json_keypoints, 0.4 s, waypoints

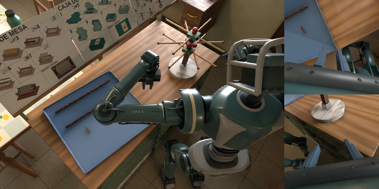R 556 -231 900, 2 82 -57, 100 -2 0, 67. L 278 341 1043, 0 0 -100, -3 -100 0, 26. Base. Camera -319 466 1916, 53 -9 -84, -10 -99 4
{"right": {"points": [554.2, -329.9, 968.2, 513.2, -230.3, 899.8, 599.7, -232.1, 900.1]}, "left": {"points": [278.7, 341.1, 1163.4, 277.6, 318.5, 1043.3, 279.2, 364.2, 1043.4]}, "base": [0.0, 0.0, 0.000]}

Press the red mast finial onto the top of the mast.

{"right": {"points": [554.4, -329.4, 967.0, 513.0, -229.6, 899.3, 599.5, -231.3, 899.1]}, "left": {"points": [276.1, 340.9, 1163.2, 275.0, 318.4, 1043.1, 277.1, 364.1, 1043.3]}, "base": [-0.3, 0.3, 0.000]}
